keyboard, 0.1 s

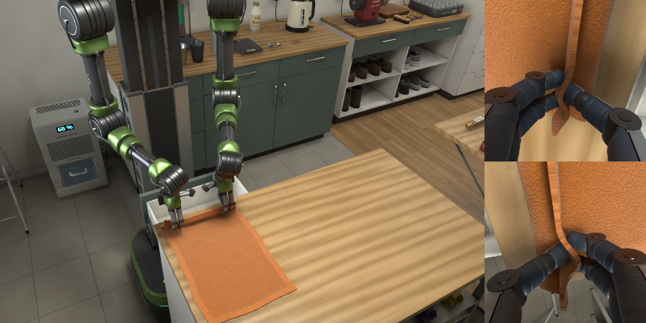R -212 1062 975, 8 98 -15, 45 -18 -88, 0, tips 0 -4 145, 12 9 147, -12 8 147. L -37 1063 1063, 8 98 -16, -45 18 88, 0, tips 0 3 145, 12 -9 147, -12 -8 147. Base. Camera 1901, 1 62 78, 100 -2 0

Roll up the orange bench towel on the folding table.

R> d1 f3 s1 L> d1 f2 s1
